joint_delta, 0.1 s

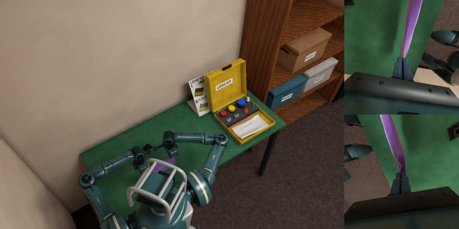R joints 87 59 -79 120 93 -98 -28, 387 -232 200, 0 0 -100, 100 -1 0, 3. L joints 101 10 -95 98 101 -86 -3, 387 -32 198, 0 1 -100, -100 0 0, 2. Torso joints 434. Base. Camera -505 142 1764, 58 -27 -77, -49 -87 -7

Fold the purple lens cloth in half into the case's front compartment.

R500501500500500501499501 L500499500499500500500498 B500480500
